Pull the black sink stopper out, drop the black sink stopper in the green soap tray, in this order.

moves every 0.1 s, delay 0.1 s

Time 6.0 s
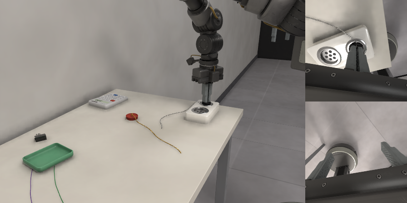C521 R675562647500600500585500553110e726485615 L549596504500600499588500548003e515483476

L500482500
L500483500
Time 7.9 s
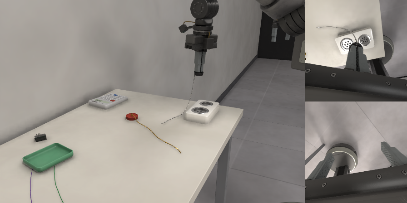C521 R675562647500600500585500553110e726485615 L539564501495600501583504556003e524461452

L465454482500495503500e515490460
L462457478499495504500e518488465
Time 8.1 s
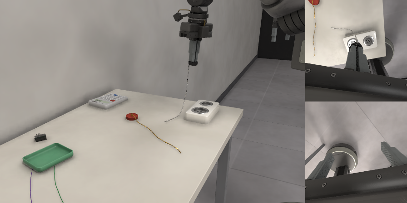C521 R675562647500600500585500553110e726485615 L533554499492600501581506558003e527459443

L459463475499495504500e521486470
L456468472499495504500e524482475
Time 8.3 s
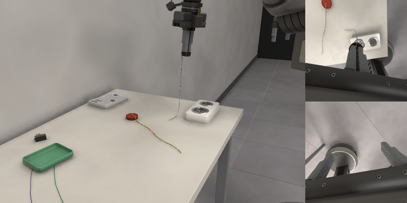C521 R675562647500600500585500553110e726485615 L526545495490600501579507561003e530457435

L454474469500495504500e521486478
L453480466500495504500e520487482
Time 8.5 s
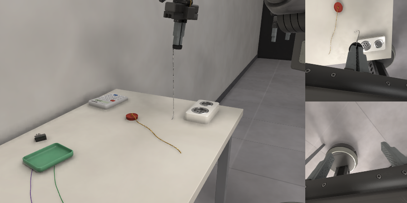C521 R675562647500600500585500553110e726485615 L520540491489599500578509563003e534454430

L451488463500495504500e513495484
L450494462499495505500
